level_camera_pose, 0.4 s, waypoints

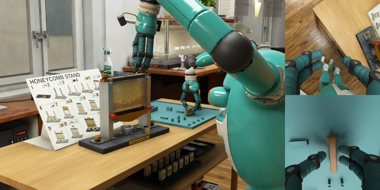R 251 435 1863, 2 100 -1, 81 -2 -58, 24, tips 0 -21 145, 12 20 147, -12 20 147. L -13 115 1057, -20 97 16, -25 -21 95, 38, tips 0 28 145, 12 -27 146, -12 -27 147. Base. Camera 480, 0 19 98, 100 0 0
R563609716502600499581498442024t500500500i500500500m500500500 L497529514480597516475479595038t500500500i500500500m500500500 B500500500

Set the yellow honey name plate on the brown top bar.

R563609716502600499581498442010t500508500i500491500m500493500 Lm500499499
